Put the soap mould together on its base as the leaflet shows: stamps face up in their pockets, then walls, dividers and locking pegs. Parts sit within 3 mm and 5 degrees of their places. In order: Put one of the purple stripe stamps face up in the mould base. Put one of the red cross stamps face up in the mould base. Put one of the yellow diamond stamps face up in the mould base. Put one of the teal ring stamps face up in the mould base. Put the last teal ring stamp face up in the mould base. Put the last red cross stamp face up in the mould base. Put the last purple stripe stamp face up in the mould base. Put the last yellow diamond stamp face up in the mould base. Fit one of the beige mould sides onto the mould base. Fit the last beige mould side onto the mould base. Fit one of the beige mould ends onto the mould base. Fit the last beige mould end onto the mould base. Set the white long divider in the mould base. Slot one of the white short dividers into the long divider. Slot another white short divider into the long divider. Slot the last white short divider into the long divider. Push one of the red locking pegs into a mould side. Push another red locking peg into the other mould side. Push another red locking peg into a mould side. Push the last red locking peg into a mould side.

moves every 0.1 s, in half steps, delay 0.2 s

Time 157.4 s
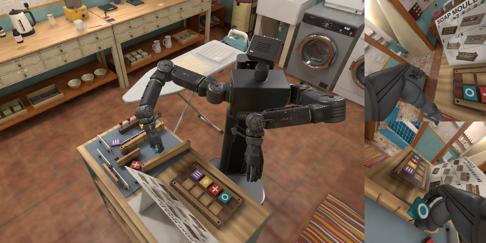C544 R467747451500600501550501413041t513512604i520565605m506565605r492535547l482535543e473686539 L562712395500600500507500600081t513510603i518411604m503410605r489410602l476412586e640659426

R613500392498482498500
R611508394498482498500
R609518396498480498500
R600536405498482500500
R589552416498482500500
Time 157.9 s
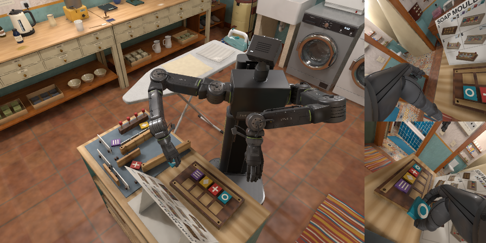C544 R488748430500600501561501421041t513512604i520565605m506565605r492536547l482535543e465689519 L562712395500600500507500600081t513510603i518411604m503410605r489410602l476412586e640659426

R570566437498484500500
R549572457498488500500
R528566476498490500500
R515554489
R508534497
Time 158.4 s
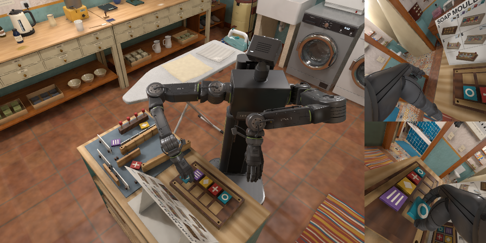C544 R501760417500600500569500427041t513512604i520565605m506565605r492536547l482535543e463696500 L562712395500600500507500600081t513510603i518411604m503410605r489410602l476412586e640659426

hold
hold
hold
hold
hold
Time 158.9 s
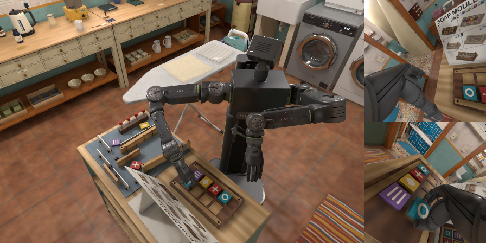C544 R502765416500600500570500428041t513512604i520565605m506565605r492536547l482535543e463697499 L562712395500600500507500600081t513510603i518411604m503410605r489410602l476412586e640659426

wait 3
R502504502494500506500
R502510502489498511500
R502514504489498511500
R502514504
R502512502496500502500
R502510502
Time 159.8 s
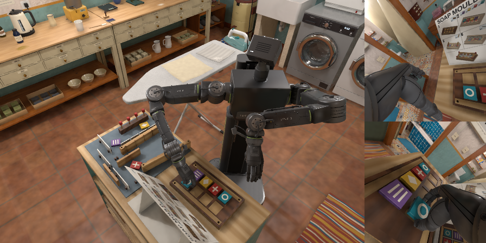C544 R501767416495600495570500429041t513512604i520565605m506565605r492536547l482535543e463697499 L562712395500600500507500600081t513510603i518411604m503410605r489410602l476412586e640659426

hold
R502504502
hold
hold
hold
hold
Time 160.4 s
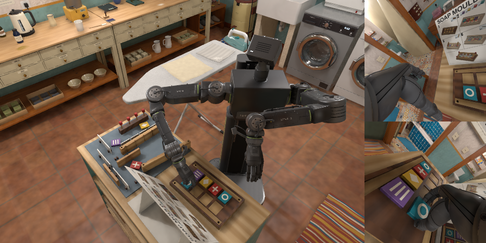C544 R501768416495600494570499429041t513512604i520565605m506565605r492536547l482535543e463698499 L562712395500600500507500600081t513510603i518411604m503410605r489410602l476412586e640659426

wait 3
Rt501512498i499494499m500494499
Rt500499500i500499500m500499500
R502498502i500501500m500501500
Rt500499500i500502500m500502500
Rt500499500i500503500m500502500
Rt500498500i500503500m500503500
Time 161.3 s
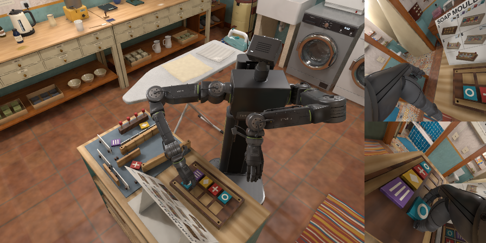C544 R501768416495600494570499429045t513509604i520566605m506567605r492536547l482535543e463698499 L562712395500600500507500600081t513510603i518411604m503410605r489410602l476412586e640659426

Rt500497500i500505500m500503500
Ri500505500
Ri500503500
Ri500499500r500500501l500498502
Rt500501500i500499500r500499505l500499502
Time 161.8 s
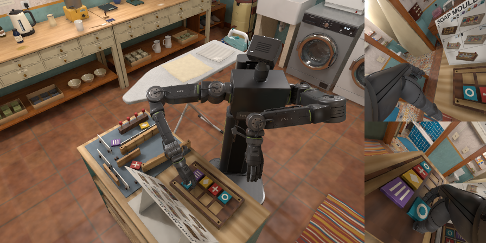C544 R501768416495600494570500429052t513507604i520572605m506570605r492536547l482535543e463698499 L562712395500600500507500600081t513510603i518411604m503410605r489410602l476412586e640659426

Ri500499500l500498505
R498478502500504500500r500499503l500500503
R492442505500510500500r500500502
R471416516500522500500t500498500i500503500m500503500r500500502l501500501
R438412530502534498500
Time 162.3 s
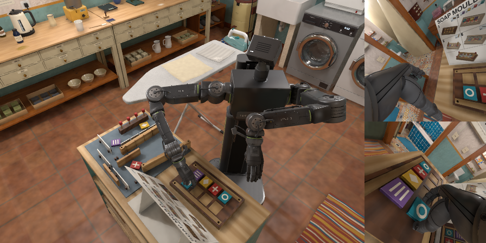C544 R501765416495600494569500428051t513507604i520571605m506570605r492534552l481534547e463697500 L562712395500600500507500600081t513510603i518411604m503410605r489410602l476412586e640659426

R403428545502542498500r500500502l500500501
R379450554502546496500l500500501
R368472559502548496500l500500501e516468585
R364486561502550496500r500499501e517478579
R362494561502550498500l500500501
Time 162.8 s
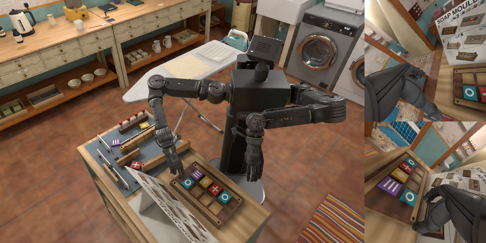C544 R483752424496600497547499412055t513506604i520574605m506573605r492534555l482533549e464689516 L562712395500600500507500600081t513510603i518411604m503410605r489410602l476412586e640659426

R360496561502550498500
R360500563502550498500
R360502561502550498500
R364512561502550498500
R372524559502548498500
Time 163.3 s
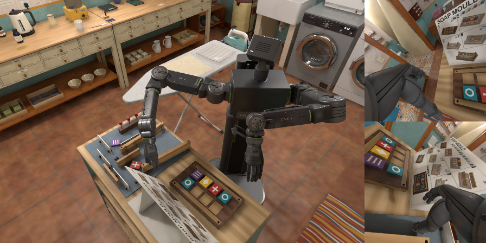C544 R455752437498600499514499401055t513505604i520574605m506573605r492533556l482533550e468686528 L562712395500600500507500600081t513510603i518411604m503410605r489410602l476412586e640659426

R389540551502544498500
R412554540500538498500
R440560528500530500500
R467558516500522500500
R486544507500514502500
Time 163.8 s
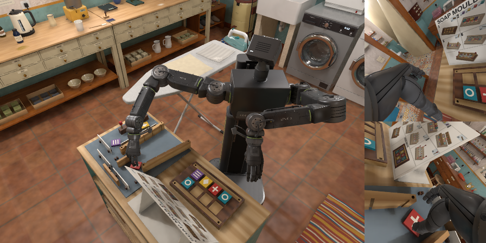C544 R434760446501600500485500401055t513505604i520574605m506573605r492533556l482533550e468687529 L562712395500600500507500600081t513510603i518411604m503410605r489410602l476412586e640659426

R498526504500508502500
R502510502
R502502502
hold
hold
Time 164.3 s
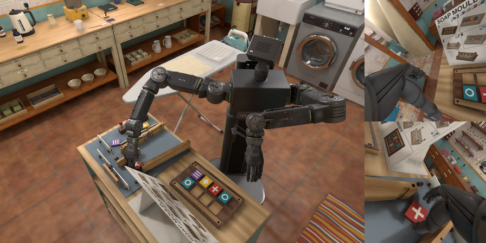C544 R432766447500600500479500402055t513505604i520574605m506573605r492533556l482533550e467687527 L562712395500600500507500600081t513510603i518411604m503410605r489410602l476412586e640659426

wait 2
R502512502
R502524500
R502532500
R502528500
R502518502
hold
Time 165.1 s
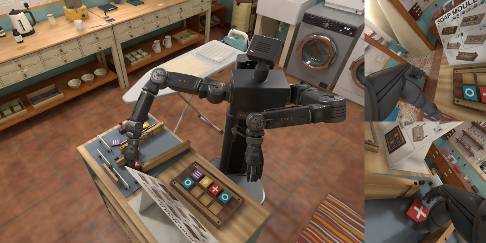C544 R432770447500600500479500402055t513505604i520574605m506573605r492533556l482533550e467689525 L562712395500600500507500600081t513510603i518411604m503410605r489410602l476412586e640659426

hold
Rt500503500i500497500m500497500
Rt500505500i500495500m500495500
Rt500505500i500495500
Rt500505500i500495500m500495500
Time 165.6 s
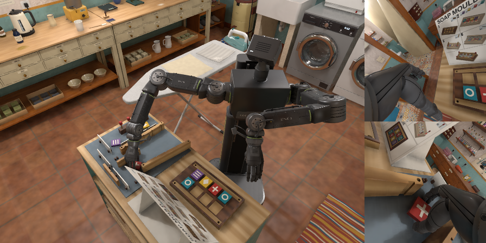C544 R432772447500600500479500402051t513508604i520571605m506571605r492533556l482533550e467689525 L562712395500600500507500600081t513510603i518411604m503410605r489410602l476412586e640659426

Rt500504500i500495500m500495500
Rt500504500i500495500m500495500
Rt500503500i500499500m500499500
Rt501513499i500496500m499496499r500501498l501500499
R502494502t501521496i499492499m499492498r500500497l501500498
R502476502500496500500t501523495i499489498m499489497
R504452500500492500500t501523495i499487498m500487497r500500498l500500498
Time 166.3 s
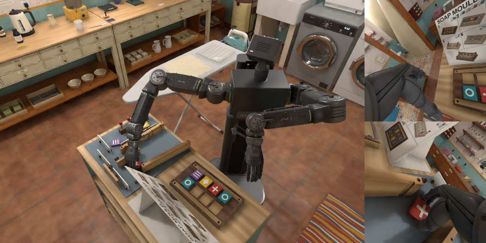C544 R432772447500600500479500402042t513512605i520566605m505566605r492534555l482533549e467689525 L562712395500600500507500600081t513510603i518411604m503410605r489410602l476412586e640659426

R510420497500486500500r500500498l500500498
R518396495500478500500r500500498
R533384488500474500500t502523495r500500498l500500498
R553382478500470500500
R576396465500468500500r500500498l500501498e502496506
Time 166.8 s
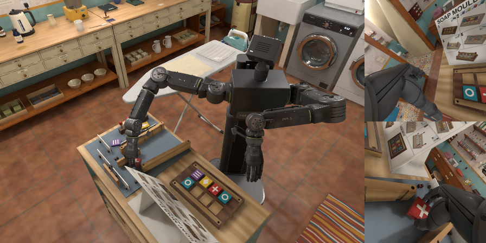C544 R433759446500600500487500401041t513513605i520566605m505566605r492533551l482533546e468686530 L562712395500600500507500600081t513510603i518411604m503410605r489410602l476412586e640659426

R597414455500466498500
R613440446500466498500
R622462442500466498500r500501498l500501498
R628480439500466500500
R630492439500466500500
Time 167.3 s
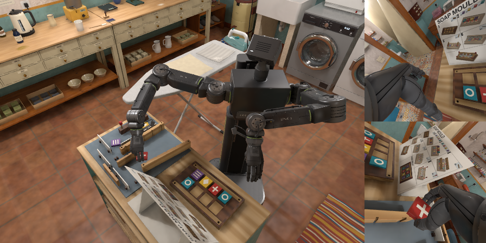C544 R449742438500600500509500400041t513512605i520566605m505566605r492533549l482534544e468685529 L562712395500600500507500600081t513510603i518411604m503410605r489410602l476412586e640658426

R630496439500466500500
R630498439500466498500r499501500
R630498439498468498500
R630498437498468498500
R630504439498468498500
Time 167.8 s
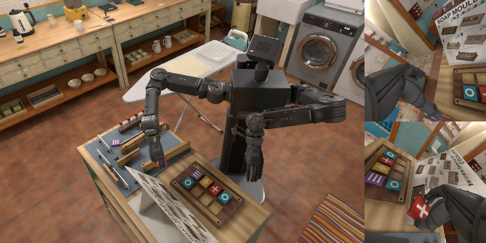C544 R474741425499600501532501405041t513512605i520566605m505566605r492535547l482535543e465688518 L562712395500600500507500600081t513510603i518411604m503410605r489410602l476412586e640658426

R630510439500466500500
R626528441500466500500
R617546446500466500500
R599568455498468498500
R578582465498472498500
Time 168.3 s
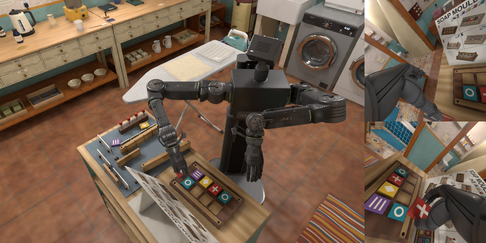C544 R499743412499600501552501415041t513512605i520566605m505566605r491535547l482535543e463695499 L562712395500600500507500600081t513510603i518411604m503410605r489410602l476412586e640658426

R553586478498476498500
R531582488498480500500
R516568495498484500500
R510552499500488500500
R504532502
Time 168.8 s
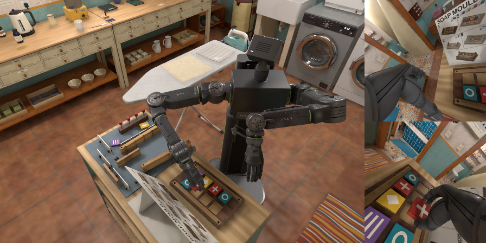C544 R511759406500600500567500426041t513512605i520566605m505566605r491535547l482535543e465702488 L562712395500600500507500600081t513510603i518411604m503410605r489410602l476412586e640658426

hold
hold
hold
hold
hold
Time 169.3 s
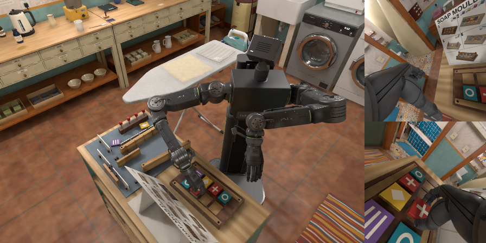C544 R512765406500600500570500429041t513512605i520566605m505566605r491535547l482535543e465704486 L562712395500600500507500600081t513510603i518411604m503410605r489410602l476412586e640658426

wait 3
R502504502498500502500
R502508500
R502512500
R502512500500500502500
R502512502
R502510502
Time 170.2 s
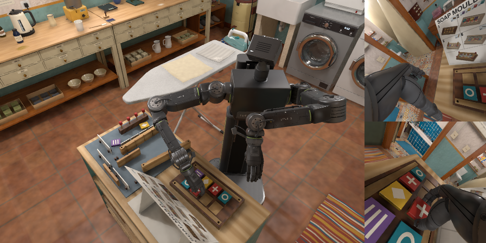C544 R512767405499600500570500429041t513512605i520566605m505566605r491535547l482535543e465704486 L562712395500600500507500600081t513510603i518411604m503410605r489410602l476412586e640658426

R502508502
hold
hold
hold
hold
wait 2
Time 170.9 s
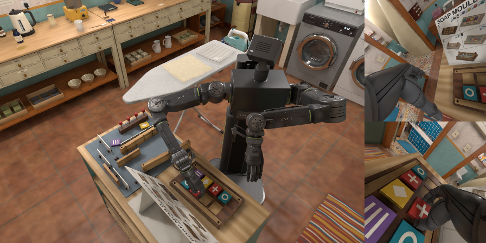C544 R512768405499600500570501429042t513512605i520566605m506566605r491535547l482535543e465705486 L562712395500600500507500600081t513510603i518411604m503410605r489410602l476412586e640658426

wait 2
Rt500512498i499494499m500494498
Rt500501500i500499500m500499500
Rt500499500i500501500m500501500
Rt500499500i500502500m500502500
Rt500499500i500503500m500503500
Rm500502500
Rt500497500i500505500m500505500
R504498500i500505500
Ri500505500m500505500
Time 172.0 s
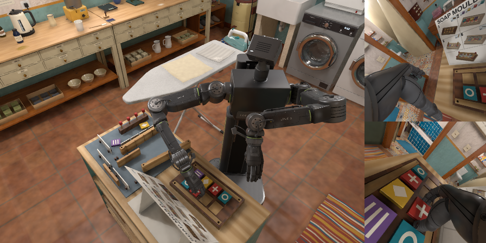C544 R512768405499600500570501429047t513509605i520568605m505569605r491535547l482535543e465705486 L562712395500600500507500600081t513510603i518411604m503410605r489410602l476412586e640658426

R504498500t500497500i500504500
R500478504i500501500
R496444506498504502500i500498500m500501501
R475418522498508502500t500495499i500501500m500502500r500499504l500499503
R447412542496510502500t500497500i500501500m500501500r500499503
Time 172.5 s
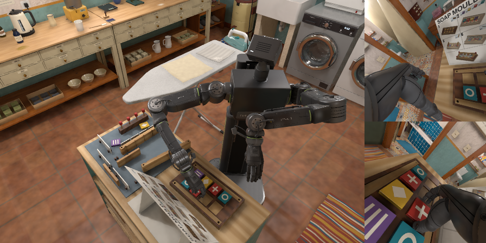C544 R512766405499600500570501428054t513507605i520573605m506574605r491535547l482535543e465704486 L562712395500600500507500600081t513510603i518411604m503410605r489410602l476412586e640658426

R418428562496512502500t500499500r500499506l501498505
R399450575496514504500m500499500l500500503
R389470582498516504500t500501500e495446613
R383484586498516504500t500501500r500500502l500500501e505454610
R381492586498516504500l500500501
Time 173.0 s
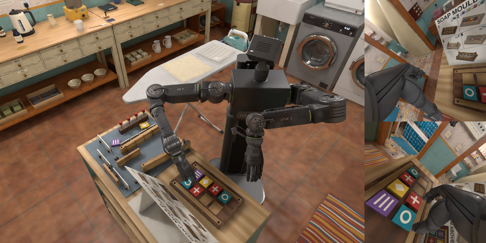C544 R496753416496600497563500423057t513504605i520574605m506574605r491534554l482534548e463693504 L562712395500600500507500600081t513510603i518411604m503410605r489410602l476412586e640658426

R382496588496516504500
R382498588496516504500l500500501
R382498588496516504500
R382498588498516506500
R379498586498516506500
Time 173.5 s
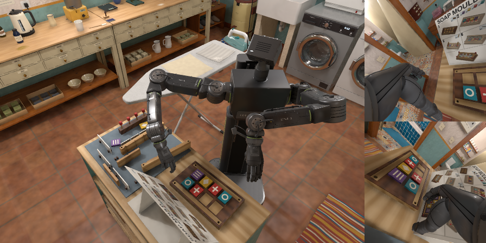C544 R473752433494600495554500416056t513505605i520574605m506574605r491534555l481534549e467686524 L562712395500600500507500600081t513510603i518411604m503410605r489410602l476412586e640658426

R381498586498516506500
R381498586498514506500
R382498588498514506500
R382498588498516506500
R382500588498516506500
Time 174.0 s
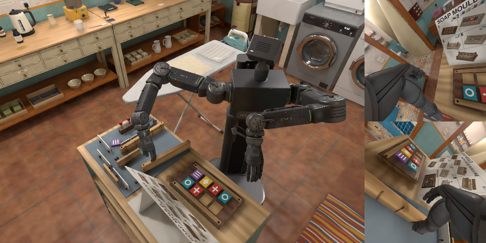C544 R449752451490599495546500411056t513505605i520574605m506574605r491534555l481534549e471685536 L562712395500600500507500600081t513510603i518411604m503410605r489410602l476412586e640658426

R381500586498516506500
R381500586498516506500
R381498586498516506500
R383500586498516506500
R383506586498516506500
